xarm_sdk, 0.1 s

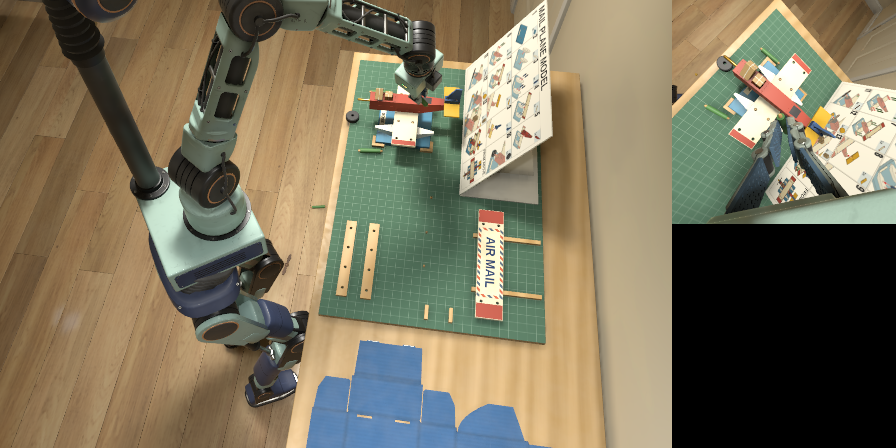R 574 66 1047, 28 27 -92, 87 33 36, 11. Base. Camera -35 -756 2176, 21 45 -87, 90 -44 -1
arm.set_servo_cartesian([573.6, 65.6, 1047.0, 158.8, -8.4, 113.8])
arm.set_gripper_position(67)
base.move(0.0, 0.0, 0.0)

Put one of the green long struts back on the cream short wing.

arm.set_servo_cartesian([597.9, 110.9, 1048.0, 161.2, -25.8, 107.0])
arm.set_gripper_position(46)
base.move(-0.2, -0.1, 0.0)
